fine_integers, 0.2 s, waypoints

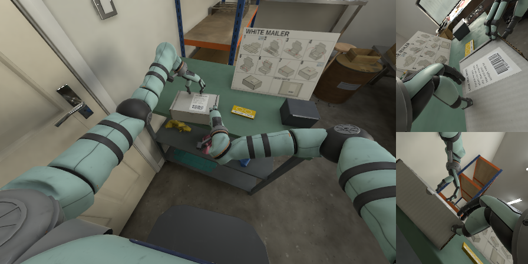R 542 54 69, 73 18 -66, 64 16 75, 22, tips 12 22 105, 18 57 106, 3 55 105. L 666 159 87, 0 -3 -100, -31 95 -3, 42, tips 7 -13 104, 18 -67 105, 4 -68 105. Base. Camera 139 18 500, 57 15 -81, 21 -98 -3
54163,5423,6907,15273,19532,8764,2214,1229,2152,10455,1773,5705,10552,299,5548,10496,66592,15872,8714,4992,-30997,460,4194,688,-1297,10397,1793,-6730,10501,361,-6771,10472,0,0,0

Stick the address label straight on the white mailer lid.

52584,5099,9395,15388,19642,8652,4621,1231,617,10455,1773,7030,10553,307,6319,10351,65713,17420,12516,6460,-30873,802,4862,820,-922,10400,1790,-7048,10495,363,-7041,10471,26,1,-1
